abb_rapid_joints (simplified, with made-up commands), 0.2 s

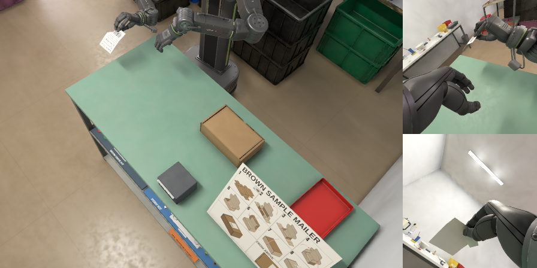R joints 30 19 -56 103 -72 -61 86, 592 -48 1017, 96 -8 -26, 26 -2 97, 0, tips 12 35 104, 15 42 105, 3 44 105, -10 38 101, -23 40 92. L joints 69 55 -64 109 84 -67 21, 502 151 998, -20 -16 -97, -82 57 8, 26, tips 13 -20 104, 18 -59 105, 3 -59 105, -11 -59 102, -23 -61 92. Torso joints 714. Base. Camera 1228 923 2084, -39 -28 -88, -65 76 4
T_ROB_R: MoveAbsJ [29.7,18.7,-55.6,103.4,-72.2,-61.0,86.0], v10, fine, tool0;
T_ROB_R: g_MoveTo 0.0;
T_ROB_R: Set_thumb [11.7,34.8,104.5];
T_ROB_R: Set_index [15.1,42.2,105.3];
T_ROB_R: Set_middle [3.2,44.3,105.2];
T_ROB_R: Set_ring [-9.7,37.8,101.1];
T_ROB_R: Set_little [-22.7,39.9,91.8];
T_ROB_L: MoveAbsJ [69.3,54.9,-63.8,109.3,84.4,-67.0,20.8], v10, fine, tool0;
T_ROB_L: g_MoveTo 26.3;
T_ROB_L: Set_thumb [12.7,-19.9,104.5];
T_ROB_L: Set_index [17.6,-58.7,105.1];
T_ROB_L: Set_middle [3.2,-58.8,105.2];
T_ROB_L: Set_ring [-10.7,-58.8,102.1];
T_ROB_L: Set_little [-23.0,-60.8,91.7];
Set_torso [714.1];
Set_base [0.0,0.0,0.0];

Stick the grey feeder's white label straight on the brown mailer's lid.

T_ROB_R: MoveAbsJ [29.7,18.8,-55.5,103.6,-72.2,-61.0,86.1], v20, fine, tool0;
T_ROB_R: Set_thumb [15.0,50.1,98.7];
T_ROB_R: Set_index [16.3,30.2,100.6];
T_ROB_R: Set_middle [3.6,40.5,103.3];
T_ROB_R: Set_ring [-10.2,37.1,100.2];
T_ROB_R: Set_little [-22.7,40.4,91.7];
T_ROB_L: MoveAbsJ [69.4,54.8,-63.9,109.4,84.3,-67.1,21.0], v40, fine, tool0;
T_ROB_L: g_MoveTo 26.1;
T_ROB_L: Set_thumb [12.6,-19.9,104.5];
T_ROB_L: Set_middle [3.4,-58.7,104.7];
T_ROB_L: Set_ring [-10.9,-59.5,102.3];
Set_base [-0.2,21.5,-2.1];
